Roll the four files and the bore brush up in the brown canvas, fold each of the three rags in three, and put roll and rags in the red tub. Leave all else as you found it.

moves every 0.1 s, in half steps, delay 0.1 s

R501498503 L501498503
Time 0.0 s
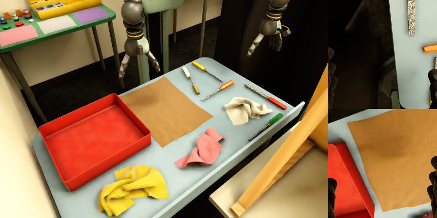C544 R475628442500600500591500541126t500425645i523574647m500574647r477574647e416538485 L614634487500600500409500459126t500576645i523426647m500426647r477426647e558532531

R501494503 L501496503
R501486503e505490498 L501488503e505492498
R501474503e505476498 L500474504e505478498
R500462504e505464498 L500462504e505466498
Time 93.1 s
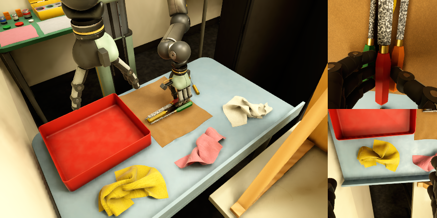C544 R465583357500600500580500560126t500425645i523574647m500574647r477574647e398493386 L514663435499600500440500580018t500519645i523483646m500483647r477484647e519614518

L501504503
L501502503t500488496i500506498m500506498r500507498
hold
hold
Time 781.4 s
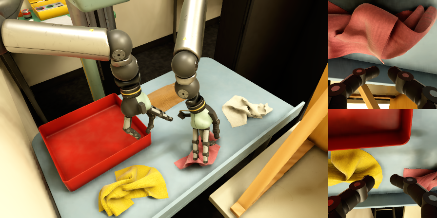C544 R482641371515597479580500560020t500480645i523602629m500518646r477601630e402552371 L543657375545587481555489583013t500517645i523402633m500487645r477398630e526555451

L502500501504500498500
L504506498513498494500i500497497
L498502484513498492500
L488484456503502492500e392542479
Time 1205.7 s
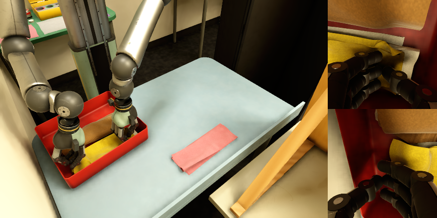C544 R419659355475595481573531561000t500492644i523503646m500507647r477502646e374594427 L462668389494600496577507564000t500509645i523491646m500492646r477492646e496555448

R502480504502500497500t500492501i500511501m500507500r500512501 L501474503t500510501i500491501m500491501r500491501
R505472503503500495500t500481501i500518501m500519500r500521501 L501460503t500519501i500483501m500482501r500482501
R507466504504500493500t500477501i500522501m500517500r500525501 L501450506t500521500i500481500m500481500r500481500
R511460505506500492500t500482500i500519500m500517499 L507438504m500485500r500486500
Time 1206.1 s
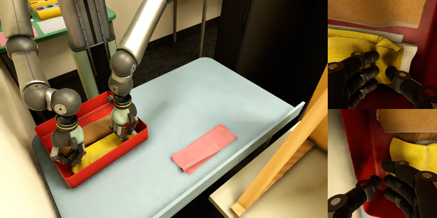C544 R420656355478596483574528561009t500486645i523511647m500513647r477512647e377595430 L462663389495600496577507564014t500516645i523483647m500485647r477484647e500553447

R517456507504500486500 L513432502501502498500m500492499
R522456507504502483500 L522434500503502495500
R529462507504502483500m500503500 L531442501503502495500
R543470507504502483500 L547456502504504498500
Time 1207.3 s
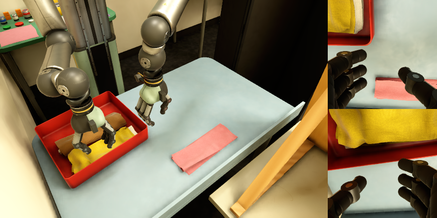C544 R447640358506599491581501559043t500468645i523530647m500530646r477530647e407595439 L492640391500600499580501560044t500532645i523470646m500470646r477471647e523538450

hold
R508496503 L509498504
R519496503 L523496505
R536494504 L541492508
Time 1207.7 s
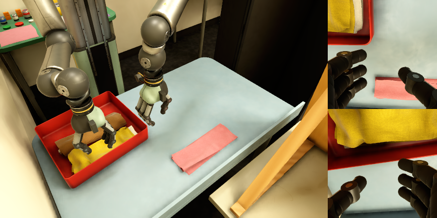C544 R448640358506599491581500559043t500468645i523530647m500530646r477530647e407595438 L492640391500600499580500560044t500532645i523470646m500470646r477471647e523538450

R549492506498500499500 L554490509
R562492508 L567490511
R569490508 L573488513
R574490508498500499500 L580488513
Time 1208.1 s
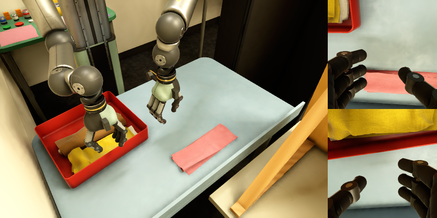C544 R458639359506599491581500559043t500468645i523530647m500530646r477530647e408594435 L503639392500600499580500560044t500532645i523470646m500470646r477471647e530537454

R577492508 L582490511
R574492508 L577492510
R572492507 L573494510
R568494506 L569496508
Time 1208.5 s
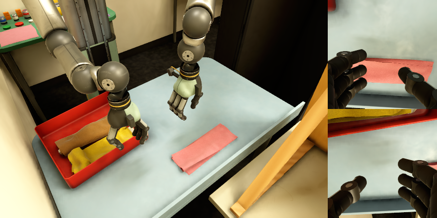C544 R475637360506599490581501559043t500468645i523530647m500530646r477530647e412591428 L521637394500600499580501560044t500532645i523470646m500470646r477471647e537534459

R568496506501500498500 L569496508
R574496508 L574498508499500502500
R577496508502500497500 L575498506498500503500
R578496506504500498500 L578498506
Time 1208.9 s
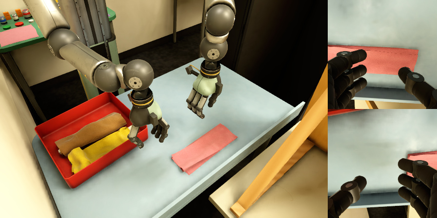C544 R490637361507599491581500559043t500468645i523530647m500530646r477530647e419586421 L537637395499600499580501560044t500532645i523470646m500470646r477471647e541533462

R575496506 L573498505496500502500
R568494506504500498500 L563496506496500502500
R556496506 L553496507
R540496505 L538496504499500502500
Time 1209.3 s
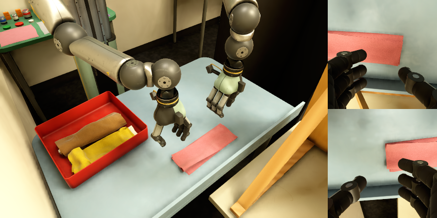C544 R507637362507600494581498559044t500468645i523530647m500530646r477530647e429578414 L553637396497600497580504559044t500532645i523470646m500470646r477471647e543532464

R524496504501498498500 L522496503
L508498503
hold
R497498501
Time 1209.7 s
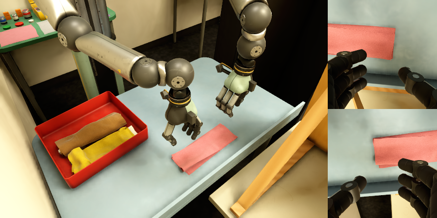C544 R514636363508600495580497560044t500468645i523530647m500530646r477530647e433573412 L559637396496600497580505559044t500532645i523470646m500470646r477471647e541533462

hold
hold
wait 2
R496496502 L495496504
R494496501 L492496504
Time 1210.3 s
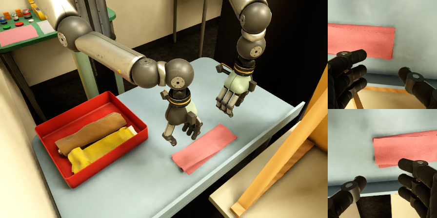C544 R514636363508600495580497560044t500468645i523530647m500530646r477530647e433573412 L560637396496600497580505559044t500532645i523470646m500470646r477471647e541533462

hold
L495498504
hold
L496498502
R496500502 L496500502
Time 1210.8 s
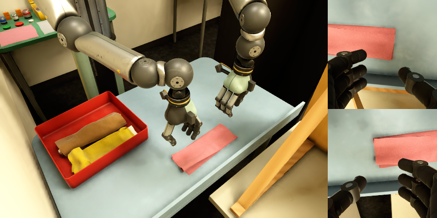C544 R514636363508600495580497560044t500468645i523530647m500530646r477530647e433574412 L559637396496600497580505559044t500532645i523470646m500470646r477471647e542533463

R496510502e504504493 L496510502e493508493
R496526502e504522493 L495526504e494524494
R497542501e504534493 L497540505e493544493
R499550502e504536493 L498548503e488552492
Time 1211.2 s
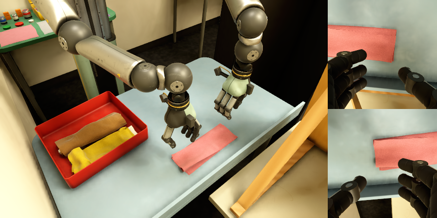C544 R513641363508600495580497560044t500468645i523530647m500530646r477530647e433576412 L558641396496600497580505559044t500532645i523470646m500470646r477471647e542535462

R499550502e504536493 L499550502e487552491
R497546501e503538495 L498546503e488552492
R496540502e503538495 L496540502e492548494
R496540502e503538495 L495542504e493548493
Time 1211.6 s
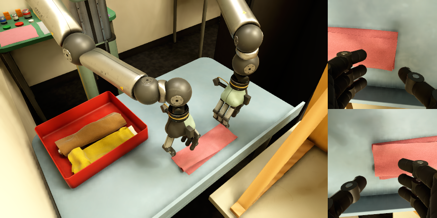C544 R514651362508600495580497560044t500468645i523530647m500530646r477530647e433586411 L559651396496600497580505559044t500532645i523470646m500470646r477471647e541545462

R497538501e505538496 L498538503e494544494
R499528502e506536499 L498528503e499538497
R499510502
hold
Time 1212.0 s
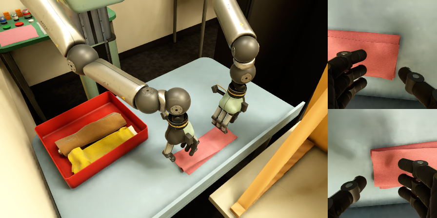C544 R514659363508600495580497560044t500468645i523530647m500530646r477530647e433596412 L559660396496600497580505559044t500532645i523470646m500470646r477471647e542554462

hold
L495500504
hold
hold
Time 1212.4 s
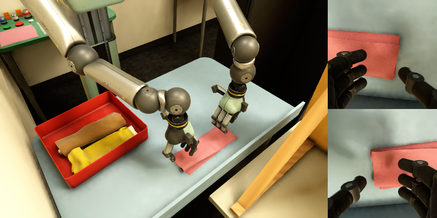C544 R513659363508600495580497560044t500468645i523530647m500530646r477530647e433596412 L559660396496600497580505559044t500532645i523470646m500470646r477471647e542554462

R500504500503500499500 L499504502499500502500
R502510501506500502500 L501510503
R504516501509500501500 L502518504497500501500
R506522499512500501500 L503524502496500502500
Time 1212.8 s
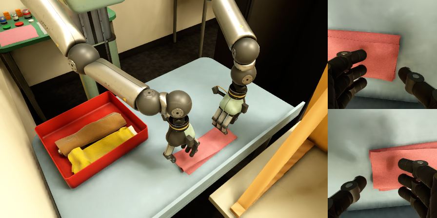C544 R514661362507600498580495559044t500468645i523530647m500530646r477530647e435595411 L559662396495600496580506559044t500532645i523470646m500470646r477471647e541555462

R506522499510500499500 L503526502498500503500
R504520501507500500500 L500522500
R500518500 L499518502499500502500
R497512501 L498512503
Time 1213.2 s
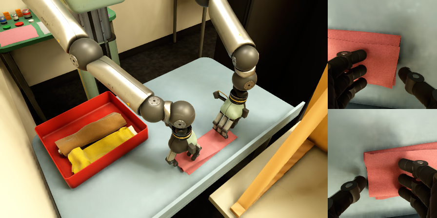C544 R516666362507600505580492559044t500468645i523530647m500530646r477530647e439588407 L560667395493600495580509559044t500532645i523470646m500470646r477471647e537560460

R495510504 L496510507
R495510504 L496508507
R496508502 L495506504
R496506502 L495502504
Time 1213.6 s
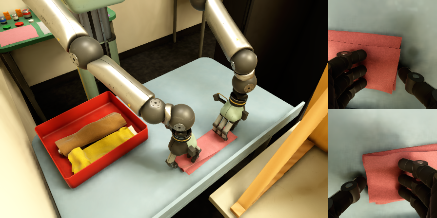C544 R516669362507600505580492559043t500469645i523530647m500530646r477530647e440586406 L561670395492600495580509559044t500532645i523470646m500470646r477471647e533563458

R496506502501500498500
hold
L497502505500500500500
hold
hold
